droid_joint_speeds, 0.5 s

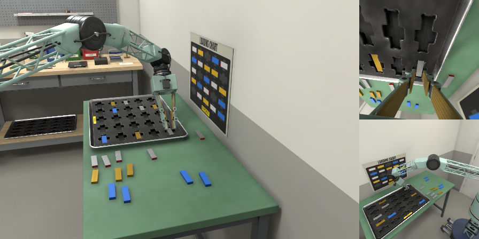R joints -39 73 44 -24 85 -44, 864 502 49, 1 -53 -85, 100 0 1, 26. Torso joints 227. Base. Camera 535 -811 651, 26 88 -39, 96 -28 0

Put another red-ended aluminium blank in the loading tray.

[0.17, -0.43, 0.76, 0.39, -0.86, -0.17, 0.85, 0.000, 0.000, 0.000, 0.000]
